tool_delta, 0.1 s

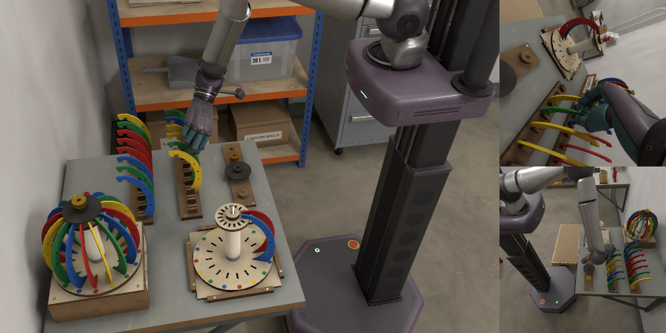R -152 845 1002, -48 86 -16, 22 -5 -97, 7, tips 15 36 125, 24 59 125, 6 59 125, -10 40 66, -21 39 60. Base. Camera 991, 1 67 74, 100 -1 0

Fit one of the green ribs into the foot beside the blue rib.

R500499504500500500493t500506500i500495500m500495500r499500499l500500500
